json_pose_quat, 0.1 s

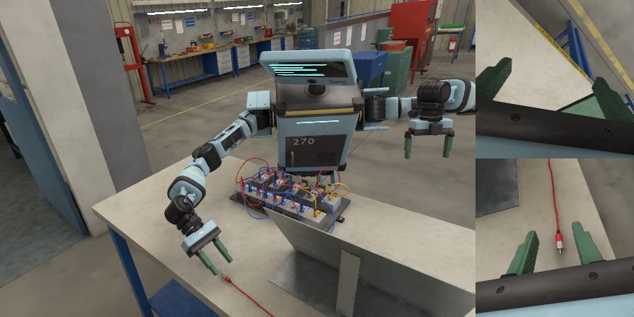R 725 -340 55, 48 66 -58, 81 -59 0, 46. L 372 335 208, 19 0 -98, 0 100 0, 110. Base. Camera 1287 -168 686, -88 -14 -45, -11 99 -10
{"right": {"position": [0.725, -0.340, 0.055], "rotation": [0.206, -0.792, -0.403, -0.409], "gripper": 0.046}, "left": {"position": [0.372, 0.335, 0.208], "rotation": [0.098, 0.000, 0.995, 0.002], "gripper": 0.110}, "base": [0.000, 0.000, 0.000]}

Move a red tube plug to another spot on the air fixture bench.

{"right": {"position": [0.725, -0.340, 0.047], "rotation": [0.205, -0.793, -0.403, -0.408]}, "left": {"position": [0.372, 0.336, 0.207]}}
